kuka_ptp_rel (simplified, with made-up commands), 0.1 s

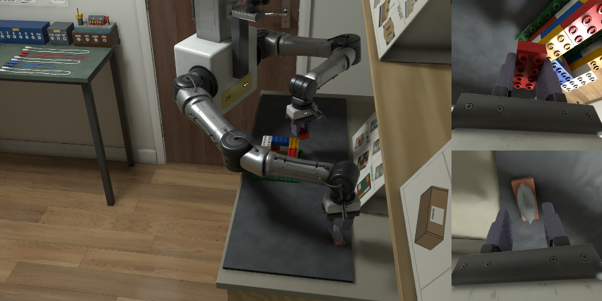R joints 86 33 -80 45 82 -93 -120, 695 -382 62, 0 0 -100, -76 -65 0, 42. L joints 98 9 -91 107 -82 88 -113, 399 -65 111, 0 1 -100, -51 -86 -1, 30. Torso joints 383. Base. Camera 1079 -1455 1119, -48 66 -58, 82 57 -3

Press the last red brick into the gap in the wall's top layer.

R: PTP_REL {A1 0.03, A2 -0.04, A3 0.00, A4 -0.11, A5 -0.01, A6 0.00, A7 -0.07}
L: PTP_REL {A1 -0.30, A2 -3.82, A3 0.51, A4 -1.94, A5 -0.07, A6 0.17, A7 -4.35}
L: GRIP(21.4)
